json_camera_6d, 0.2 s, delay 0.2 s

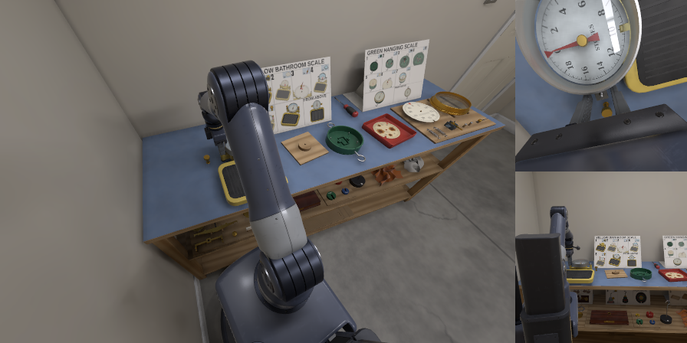R -154 -97 839, 1 62 79, 34 74 -58, 36. Base. Camera 675, 0 -61 -79
{"arm": {"position": [-0.154, -0.097, 0.839], "rotation": [0.940, -0.274, 0.201, 0.340, 0.738, -0.583], "gripper": 0.036}, "base": [0.000, 0.000, 0.000]}

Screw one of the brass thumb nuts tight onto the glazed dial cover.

{"arm": {"position": [-0.154, -0.115, 0.815], "rotation": [0.939, -0.278, 0.203, 0.344, 0.737, -0.582], "gripper": 0.036}, "base": [0.000, 0.000, 0.000]}
